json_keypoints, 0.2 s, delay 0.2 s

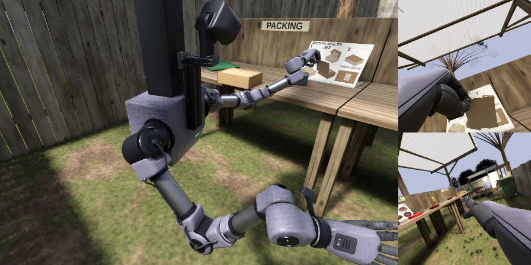R 656 -178 868, 46 76 -47, 89 -38 25, 5, tips 56 104 74, 26 102 126, 5 147 108, -20 142 100, -44 121 87. L 496 853 1066, 54 69 -47, -5 -54 -84, 0, tips 15 -43 122, 21 -52 124, 5 -55 124, -12 -43 56, -28 -41 51. Base. Camera 458 -657 1332, -40 78 -48, 90 44 -3
{"right": {"points": [600.9, -268.7, 924.6, 644.4, -173.1, 865.3, 667.1, -182.8, 871.7], "thumb": [55.6, 104.0, 74.3], "index": [25.6, 101.9, 125.6], "middle": [5.0, 147.0, 108.3], "ring": [-19.9, 142.4, 99.6], "little": [-43.9, 120.5, 87.1]}, "left": {"points": [430.9, 769.6, 1122.5, 495.3, 847.6, 1057.1, 496.3, 858.3, 1074.0], "thumb": [15.0, -42.9, 122.5], "index": [20.9, -52.5, 124.3], "middle": [5.0, -55.1, 124.1], "ring": [-11.8, -42.8, 56.1], "little": [-27.8, -40.6, 51.0]}, "base": [0.0, 0.0, 0.000]}

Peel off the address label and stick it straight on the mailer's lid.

{"right": {"points": [600.7, -268.8, 924.5, 644.4, -173.2, 865.3, 666.8, -182.8, 871.6], "thumb": [55.4, 104.1, 74.3], "index": [25.4, 101.5, 125.6], "middle": [5.0, 146.4, 107.8], "ring": [-20.2, 143.2, 99.4], "little": [-44.3, 121.1, 86.5]}, "left": {"points": [467.7, 695.5, 1107.8, 548.1, 766.2, 1052.6, 549.4, 775.6, 1070.2], "thumb": [17.0, -57.5, 116.4], "index": [19.9, -40.0, 118.8], "middle": [5.0, -50.7, 121.3], "ring": [-11.7, -42.9, 56.1], "little": [-27.5, -40.2, 51.0]}}
